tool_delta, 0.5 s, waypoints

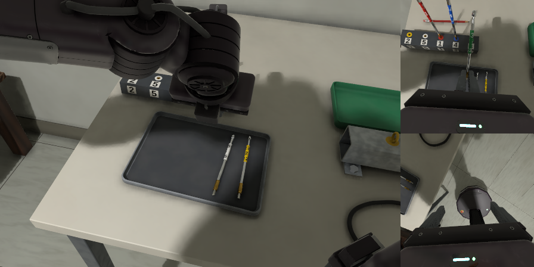R 127 256 12, 0 100 0, 42 0 -91, 110. L 37 358 386, 11 86 50, 98 0 -22, 6. Camera 441, 2 74 67, 100 -3 0

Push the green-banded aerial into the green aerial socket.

R500500500500500500500 L562506535500558500495
